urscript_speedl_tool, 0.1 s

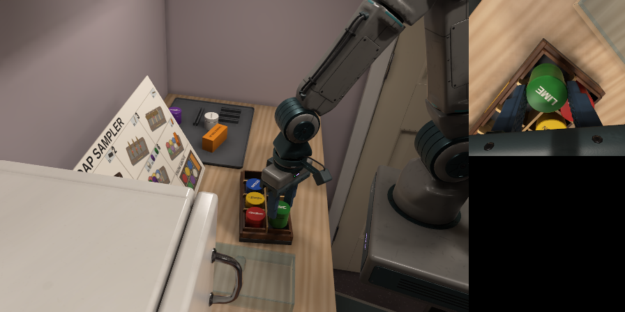R 143 587 634, 0 100 0, -72 0 -69, 44. Camera 1521, 4 58 81, 100 -7 0

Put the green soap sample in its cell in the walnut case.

speedl(in_tool([0.000, 0.001, 0.066, 0.00, 0.00, 0.00]), a=5)
rq_move(167)
